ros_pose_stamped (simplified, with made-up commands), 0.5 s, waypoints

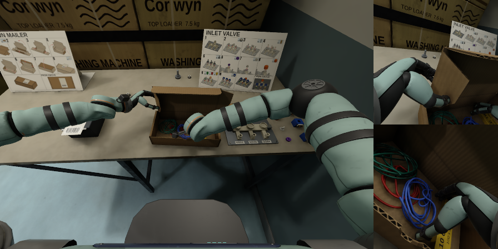R 457 -27 894, 3 0 -100, 100 -4 3, 80, tips 13 -7 104, 18 85 105, 3 86 105. L 526 125 1009, 4 -86 -50, -100 -4 -1, 40, tips 12 -12 104, 18 -65 106, 3 -65 105. Base. Head 0 49. Camera 105 2 1414, 60 0 -80, 0 -100 0
right_pose: {position: {x: 0.4573, y: -0.0270, z: 0.8936}, orientation: {x: 0.723, y: 0.691, z: 0.009, w: 0.011}}
right_gripper: {position: 0.0801}
right_thumb: {thumb_x: 0.0127, thumb_y: -0.0071, thumb_z: 0.1036}
right_index: {index_x: 0.0180, index_y: 0.0853, index_z: 0.1053}
right_middle: {middle_x: 0.0035, middle_y: 0.0859, middle_z: 0.1054}
left_pose: {position: {x: 0.5265, y: 0.1247, z: 1.0088}, orientation: {x: 0.624, y: -0.600, z: 0.363, w: 0.344}}
left_gripper: {position: 0.0402}
left_thumb: {thumb_x: 0.0123, thumb_y: -0.0120, thumb_z: 0.1040}
left_index: {index_x: 0.0175, index_y: -0.0647, index_z: 0.1056}
left_middle: {middle_x: 0.0031, middle_y: -0.0649, middle_z: 0.1051}
base: {forward: 0.0000, left: 0.0000, turn_left: 0.000}
head: {pan: 0.000, tilt: 0.852}

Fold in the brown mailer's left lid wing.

right_pose: {position: {x: 0.4571, y: -0.0277, z: 0.8853}, orientation: {x: 0.722, y: 0.691, z: 0.001, w: 0.001}}
right_gripper: {position: 0.0774}
right_thumb: {thumb_x: 0.0136, thumb_y: -0.0031, thumb_z: 0.1040}
right_index: {index_x: 0.0179, index_y: 0.0851, index_z: 0.1054}
right_middle: {middle_x: 0.0044, middle_y: 0.0877, middle_z: 0.1055}
left_pose: {position: {x: 0.5355, y: 0.1127, z: 1.0069}, orientation: {x: 0.625, y: -0.599, z: 0.363, w: 0.343}}
left_gripper: {position: 0.0032}
left_thumb: {thumb_x: 0.0139, thumb_y: -0.0300, thumb_z: 0.1019}
left_index: {index_x: 0.0176, index_y: -0.0521, index_z: 0.1034}
left_middle: {middle_x: 0.0038, middle_y: -0.0572, middle_z: 0.1042}
base: {forward: 0.0000, left: -0.0007, turn_left: 0.000}
head: {pan: 0.000, tilt: 0.856}
